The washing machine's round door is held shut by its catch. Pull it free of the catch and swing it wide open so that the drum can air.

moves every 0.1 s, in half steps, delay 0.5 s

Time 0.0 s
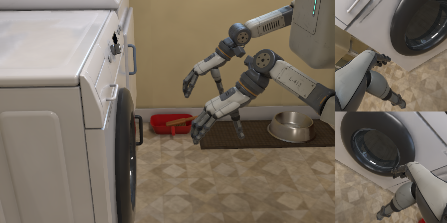C526 R531622536499600501400499495096t515488623i521606624m504606625r487607622l472604602e618548546 L534618459500600500600500505096t515512623i521394624m504394625r487393622l472396602e596579402

hold
R500504500 L500504500
R500512500e500512500 L500512500e500512500
R500524500e500524500 L500524500e500526500
R500534500e502536501 L500534500e500538500
R500544500e500542500 L500544500e500542500
R500554500e499548497 L500552500e501542498
R500552500e498546496 L500552500e501542498
R500544500e500542500 L500544500e500540500
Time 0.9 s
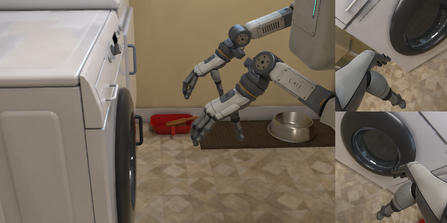C526 R531625536499600501400499495096t515488623i521606624m504606625r487607622l472604602e617551546 L534621459500600500600500505096t515512623i521394624m504394625r487393622l472396602e596581402

R500538500e502540501 L500538500e500542500
R500540500e500542500 L500542500e500542500
R500540500e500542500 L500542500e500542500
R500542500e500542500 L500542500e500542500
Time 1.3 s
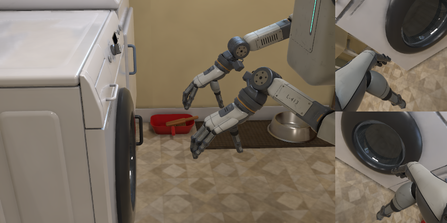C526 R531636536499600501400499495096t515488623i521606624m504606625r487607622l472604602e617561545 L534632459500600500600500505096t515512623i521394624m504394625r487393622l472396602e596590402

R500542500e500542500 L500540500e500542500
R500542500e500542500 L500542500e500542500
R500540500e500540500 L500540500e500542500
R500540500e500542500 L500542500e500542500
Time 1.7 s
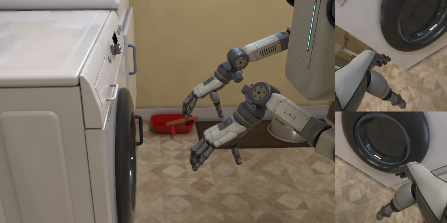C526 R531644536499600501400499495096t515488623i521606624m504606625r487607622l472604602e617570545 L534641459500600500600500505096t515512623i521394624m504394625r487393622l472396602e596599402

R500540500e500542500 L500540500e500542500
R500542500e500542500 L500542500e500542500
R500540500e500540500 L500540500e500540500
R500538500e499540502 L500538500e500540500
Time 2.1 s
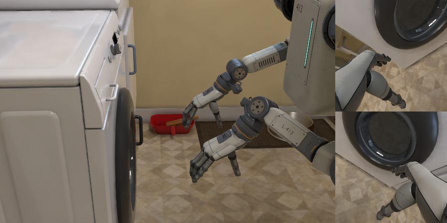C526 R531654536499600501400499495096t515488623i521606624m504606625r487607622l472604602e617579545 L534650459500600500600500505096t515512623i521394624m504394625r487393622l472396602e596609402

R500530500e501536503 L500530500e499542502
R500520500e502526504 L500520500e499532502
Re502512501
hold
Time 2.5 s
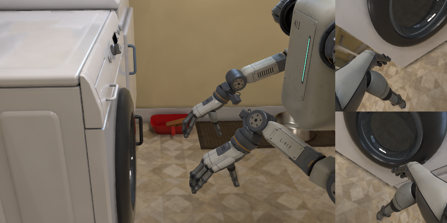C526 R531663536499600501400499495096t515488623i521606624m504606625r487607622l472604602e617588545 L534659459500600500600500505096t515512623i521394624m504394625r487393622l472396602e596618402

hold
hold
R499502502t500501500i500499500m500499500r500499500l500499500 L499500502
R494502506495506504500t500512501i500488501m500488500r500488500l500491505 L494492506500502500500e482500498
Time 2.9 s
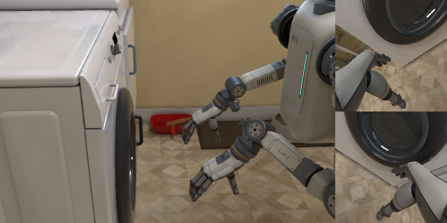C526 R531667536499600501400499495096t515488623i521606624m504606625r487607622l472604602e618593546 L534663459500600500600500505096t515512623i521394624m504394625r487393622l472396602e596624402

R485500512491512506500t500511501i500487501l500492504 L487482513503504499500e465502496
R478500519486518510500t500514501i500487501m500488500r500489500 L481472518504506498500e462502506
R473500523484522513500t500513500i500488500m500488500r500488500l501489503 L476464525504508498500e466502518
R472500524483526515500t500512500i500489500m500488500r500488500l500487502 L472460527504508498500
R469500525480526516500t500512500i500490500m500488500r500488500l500488501 L469458528504510498500
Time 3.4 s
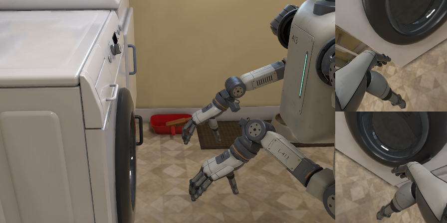C526 R530667537498600499400498497096t515491624i521602625m504603625r487603622l472602604e618594546 L534662460500600500600500504096t515512623i521394624m504394625r487393622l472396602e594624402

R468500527479526517500t500503500i500499500m500499500r500494500l500496499 L468456529504510498500
R469500525480526516500t501514498i500494499m500497499r500495500l500499499 L469456528504508498500
R469502525480528516500t500502500i500496500m500495500r500496500l500499500 L471458529506508499500e455494525
R469502525480528516500t500502500i500496500m500495500 L470458531506510499500e439490512
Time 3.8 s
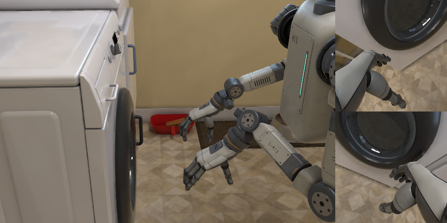C526 R525667541489599489401490513062t515509624i521584626m504586625r488586622l473586610e617596544 L529655465501600503600499499096t515512623i521394624m504394625r487393622l472396602e586624405

R469502525480526516500t500500501m500500501 L468456529506510499500e426482506
R470502523480526516500t500499500m500499500 L469456528504510498500e423476504
R469502525482526517500 L471458529504510498500e423472504
R469502525482528517500 L470456531506508499500e426468503
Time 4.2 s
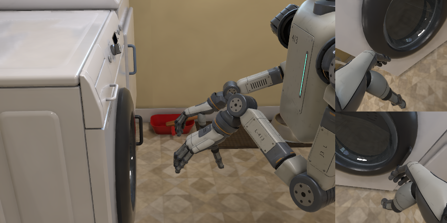C526 R517667546473594477408482534044t516520624i521577625m504580625r488578622l473580609e614599543 L522646472503600506600498492096t515512623i521394624m504394625r487393622l472396602e578624412

R470502523480528516500m500499500 L468456529506508499500e428464503
R472502524480526516500 L469456528506510499500e431460502
R470502523480526516500 L469458528504510498500e436456503
R469502525480526516500 L468458529504508498500e439450505
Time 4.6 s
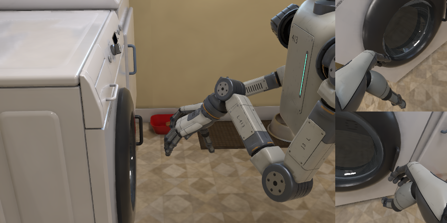C526 R510667551457585471419478554044t515518624i521576625m504577625r488577622l473579609e611604541 L516636478505599509599497484096t515512623i521394624m504394625r487393622l472396602e562619413

R470502523480528516500 L470456531506508499500e443446503
R470502523480528516500 L471456529506510499500e446444502
R468502522480526516500 L469456528507510497500e450442503
R468502522481526514500 L468456529507508497500e455440503
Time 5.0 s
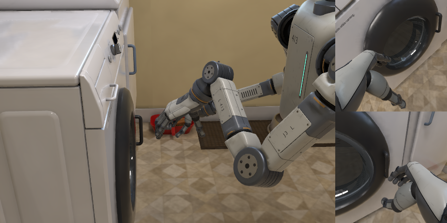C526 R503666556441575468434479572045t515517624i521576625m504577625r488577622l473579609e606609537 L510627485507599512597496477096t515512623i521394624m504394625r487393622l472396602e547610415

R469504521481526514500 L468456529506508499500e459438504
R469504521480526516500 L469458528506510499500e463438504
R471504522481526514500 L472460527504510498500e471442507
R473502518484524513500 L474462524504508498500e477448509
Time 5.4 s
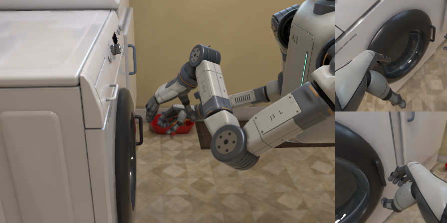C526 R495666561427562471453485587045t515517624i521576625m504577625r488577622l473579609e600614533 L503617491510598515595495470096t515512623i521394624m504394625r487393622l472396602e535598416

R478502514488518511500 L479470520504506501500e484458506
R483502511490514508500 L486478514e491472506
R491500506 L492488509502502501500e497486505
hold
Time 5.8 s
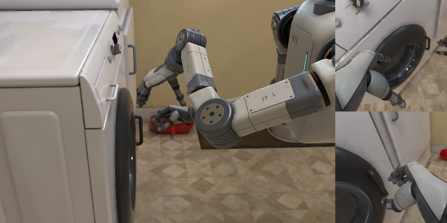C526 R488666566416549478471494596045t515517624i521576625m504577625r488577622l473579609e592619526 L497608498512598517593495464096t515512623i521394624m504394625r487393622l472396602e527585417

R499500502500500500500
hold
hold
R482508495t500505500i500495500m500495500r500495500l500496500
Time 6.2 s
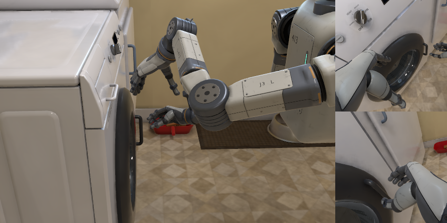C526 R484666569411542483482500598045t515517624i521576625m504577625r488577622l473579609e586620524 L494603501513597519592495461096t515512623i521394624m504394625r487393622l472396602e525578419

R465516491
R458518491i500495500m500495500r500495500
R461518493t500504500i500494500m500495500r500495500l500496500
R468514493i500495500m500495500r500495500l500496500
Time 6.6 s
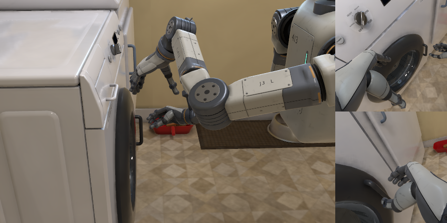C526 R484666569411542483482500598045t515517624i521576625m504577625r488577622l473579609e586620524 L494603501513597519592496460096t515512623i521394624m504394625r487393622l472396602e525578419

R479508496t500504500i500494500m500495500r500495500l500496500
R488506499t500504500i500494500m500495500r500494500l500496500
Rt499504500i500494500m500495500r500494500l500495500
R496500499t499504500i500495500m500495500r500494500l500495500
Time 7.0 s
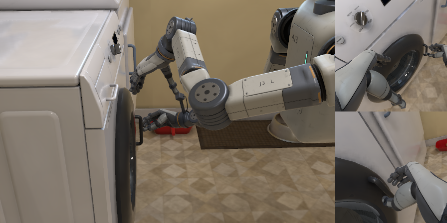C526 R476670567411542483482500598033t515522624i521570626m504570625r488571622l473575609e577618527 L494603501513597519592496461096t515512623i521394624m504394625r487393622l472396602e525578419

R497500498t500504500i500495500m500495500r500494500l500495500
Rt500504500i500495500m500495500r500494500l500494500
Rt500504500i500495500m500495500r500494500l500494500
Rt500505500i500495500m500495500r500494500l500494500
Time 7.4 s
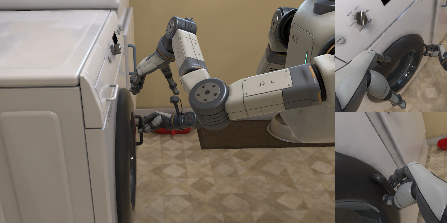C526 R473671567411542484482500598022t515527624i521562625m504564625r488563622l473569610e573617528 L494603501513597519592496461096t515512623i521394624m504394625r487393622l472396602e525578419

Rt500505500i500495500m500497500r500499499l500494500
Rt500503500i500496500m500500499r500500499l500494500
Rt501513495i500494497m500496497r500496498l500493500
Rt503526489i499487494m500492496r501496499
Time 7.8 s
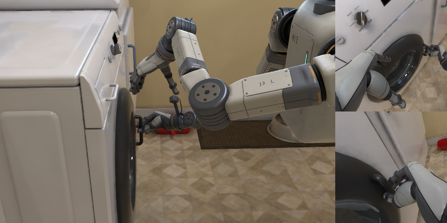C526 R473671567411542484482500598011t515531624i521556626m504558626r488556622l472562610e573617528 L494603501513597519592496461096t515512623i521394624m504394625r487393622l472396602e525578419

Rt504535483i499482490m501488495r501495498
Rt504533484r501494498
Rm501488495l500499500
Rr501495498
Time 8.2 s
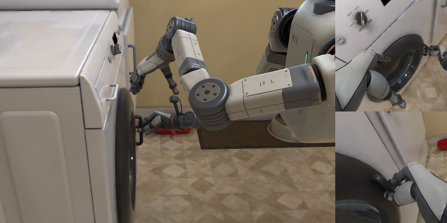C526 R473671567411542484482500598006t515534625i521553626m504557625r487555622l472554610e573617528 L494603501513597519592496461096t515512623i521394624m504394625r487393622l472396602e525578419

R506500499r501494498
R510500499497502501500
R516500498497504501500
R526500498499506502500
R541500496499510502500
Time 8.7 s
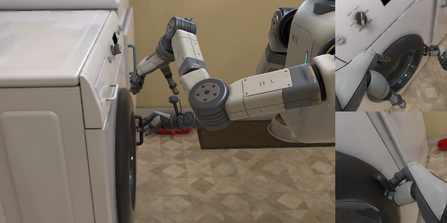C526 R473671567411543484482499598002t515536623i519551624m505555625r487555622l472551610e573617528 L494603501513597519592496461096t515512623i521394624m504394625r487393622l472396602e525578419

R558500493498512499500 L501498498
R573500491498512499500
R581500487499510502500
R586498483499508502500
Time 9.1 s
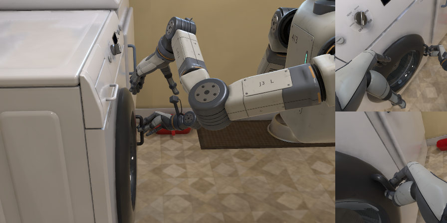C526 R474671567411542485483500599002t515537623i519552624m505556626r487556622l472551610e575619526 L494603501513597519592495461096t515512623i521394624m504394625r487393622l472396602e525578419

R592498477
R593498473
R590496469
R588496465498500503500
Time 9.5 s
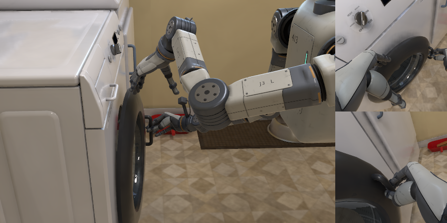C526 R486671565410543492491499600002t515537623i519551624m505555626r487555622l472551610e587623514 L494603501513597519592496461096t515512623i521394624m504394625r487393622l472396602e524578419

R582496463498502503500
R575494463498504503500
R564494466498506503500t502532484i500485493m500489494r501496499
R548494472498506503500
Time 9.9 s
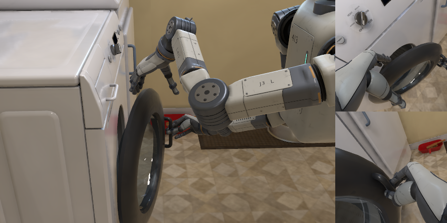C526 R506671560410543495494499600001t516537623i519551624m505555626r487555621l472551610e605620508 L494603501513597519592495461096t515512623i521394624m504394625r487393622l472396602e524578419

R533494479499506502500i499487494
R517494489499504502500i496492496
hold
R502496501t505531484r501493497
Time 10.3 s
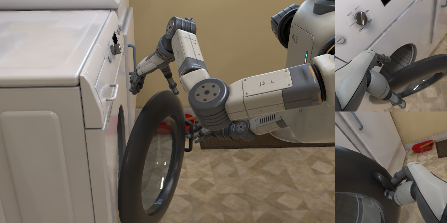C526 R524671552410543498497500600001t516536624i519550624m505554625r487554621l472551610e619614505 L494603501513597519592495461096t515512623i521394624m504394625r487393622l472396602e524578419

hold
Rt505523490i499493497m500493496r501493497 L500502500t500495501i500505501m500506500r500506500l500504502
Rt502508498i500498500m500498499r501498499 L500510500t500489501i500512501m500512500r500512500l500509505
Rt500499500i500501500m500501500r500501500l500501500 L502520501t500487501i500514501m500512500r500512500e498500492
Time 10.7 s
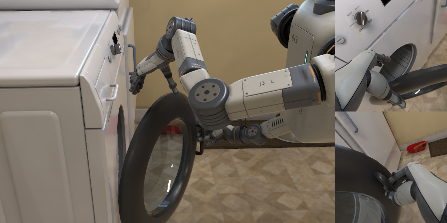C526 R530671548410543501501500600000t513537623i523547623m504554625r487556622l472551610e622612501 L494603501513597519592495461096t515512623i521394624m504394625r487393622l472396602e524578419

Rt500497500i500504500m500503500r500503500l500504500 L503528499t500487500i500511500m500512500r500512500l501506503e496494488
Rt500496500i501506501m500505500r500505500l500505500 L501534498t500498500i500499500m500501500r500506500l501506502e496494485
R513494502t502484500i501519502m500519500r500516500l500521500 L501540498500502500500t500490500i500505500m500504500r500507500l501507502e497496486
R528490502t503472500i502537502m501524500r501520500l500529500 L504544498t500495500i500504500m500505500l500502501e498498489
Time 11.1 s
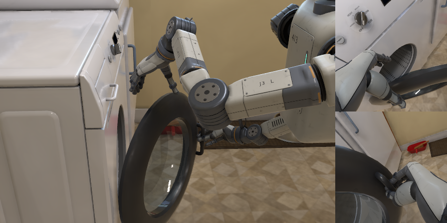C526 R529671548409542501501500600000t512537623i521547623m504553625r487557622l472551610e622612502 L494604501513597519592496460096t515509624i521398625m504397625r488397622l472398604e525578418

R540486508t502480500i500535500m500517500l501524500 L504542501t500496500i500503500m500505500l500503501e498496489
R549484521t501491500i499518500m500512500r500511500l500514499 L503538499t500499500i500501500m500501500e497494491
R554486545i499503501l501505499 L501530498t500485499i500507500m500503500e497494493
R557488567i499497502r500503500 L501524498t499500500i500502500m500502500e499496494
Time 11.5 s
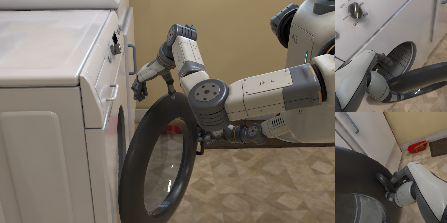C526 R530670548409542501501500600007t512532623i521550622m504558625r487561622l472555610e623612502 L494610501513597519592496460074t515497624i521408626m504408625r488410622l473408608e524577416

R554494582m500501500 L504512498500502500500t500494500i500503500m500504500
R551498589502498501500 L508504496500504500500t500508500i500498500m500501500
R540500584 L514500493500508500500m500499500
R529502572 L519500489500512500500m500499500
